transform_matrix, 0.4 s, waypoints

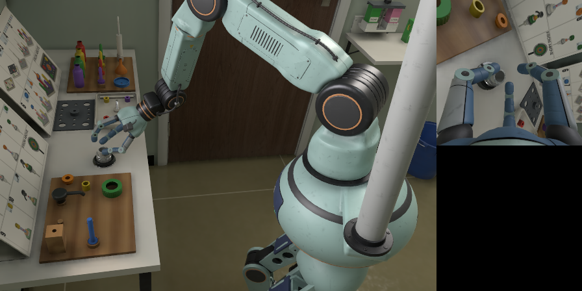R 599 -87 70, 69 43 -59, 71 -57 41, 37, tips 0 -27 146, 21 13 146, -24 14 147. Base. Camera 142 754 835, 10 -77 -63, -97 -21 10
matrix: 0.160 0.710 0.686 0.599 0.700 -0.571 0.429 -0.087 0.696 0.411 -0.589 0.070; gripper: 0.037; thumb: 0.000 -0.027 0.146; index: 0.021 0.013 0.146; middle: -0.024 0.014 0.147
base: 0.000 0.000 0.000

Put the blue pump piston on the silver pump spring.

matrix: 0.160 0.710 0.686 0.599 0.700 -0.572 0.429 -0.087 0.696 0.411 -0.588 0.076; gripper: 0.038; thumb: 0.000 -0.028 0.146; index: 0.023 0.014 0.146
